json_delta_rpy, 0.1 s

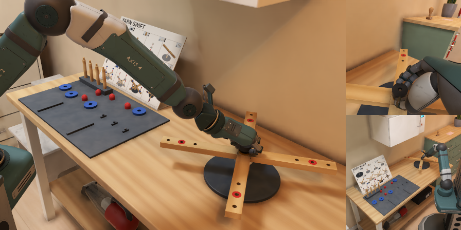R 249 -651 113, 53 -25 -81, -42 -91 0, 23, tips 9 28 123, 25 66 126, 6 68 125. Base. Camera -558 -532 655, 87 9 -49, 11 -99 1

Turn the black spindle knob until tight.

{"arm": {"grip": 0.26, "thumb": {"thumb_x": -0.9, "thumb_y": -3.1, "thumb_z": 0.0}, "index": {"index_x": 0.0, "index_y": 3.1, "index_z": 0.0}, "middle": {"middle_x": 0.0, "middle_y": 3.0, "middle_z": -0.1}}}
